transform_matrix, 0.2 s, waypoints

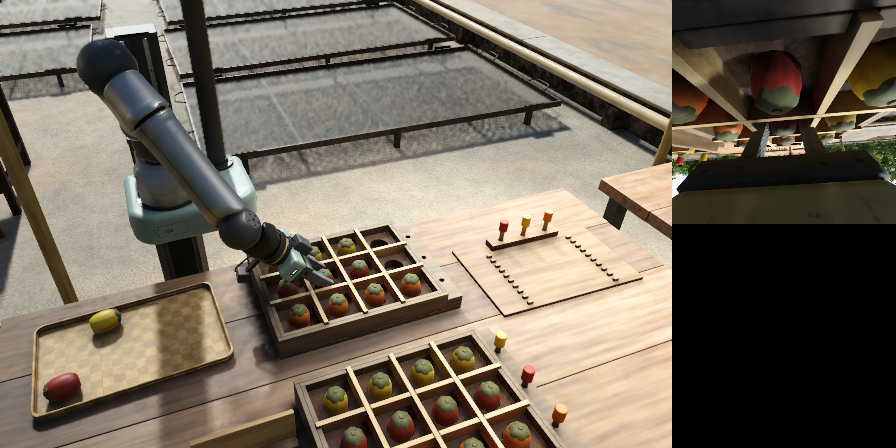R 515 253 59, 1 69 -72, -100 3 0, 43. Base. Camera 1307 -20 802, -75 29 -59, 37 93 -1
matrix: -0.021 -1.000 0.014 0.515 -0.723 0.025 0.691 0.253 -0.691 0.005 -0.723 0.059; gripper: 0.043
base: 0.000 0.000 0.000

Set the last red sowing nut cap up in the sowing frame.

matrix: -0.024 -1.000 0.019 0.519 -0.713 0.030 0.700 0.221 -0.700 0.003 -0.714 0.100
